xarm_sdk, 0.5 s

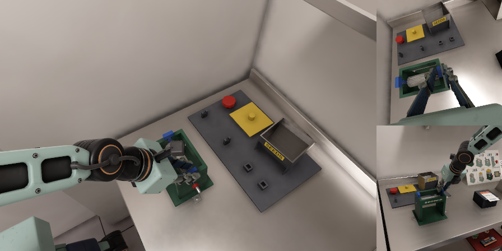R 491 47 169, 57 0 -82, -1 -100 0, 26. Base. Camera 385 -168 723, 26 50 -83, 87 -50 -3
arm.set_servo_cartesian([491.3, 47.2, 168.7, -179.8, -34.6, -0.6])
arm.set_gripper_position(160)
base.move(0.0, 0.0, 0.0)

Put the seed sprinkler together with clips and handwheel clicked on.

arm.set_servo_cartesian([490.1, 47.3, 178.7, -179.7, -34.5, -0.6])
arm.set_gripper_position(197)
base.move(0.1, 0.0, 0.0)
